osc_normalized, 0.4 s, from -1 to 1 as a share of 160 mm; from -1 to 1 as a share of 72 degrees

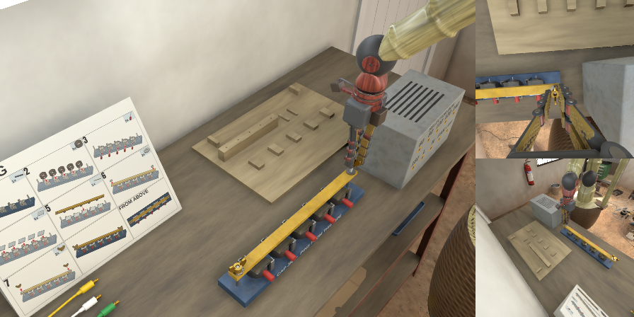R 424 186 969, 0 0 -100, 14 -99 0, 15. Base. Camera -99 910 1740, 60 -44 -67, -59 -81 0

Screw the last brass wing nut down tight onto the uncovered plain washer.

[-0.009, 0.000, -0.046, 0.000, 0.000, 0.000, 0.86, 0.000, 0.000, 0.000]
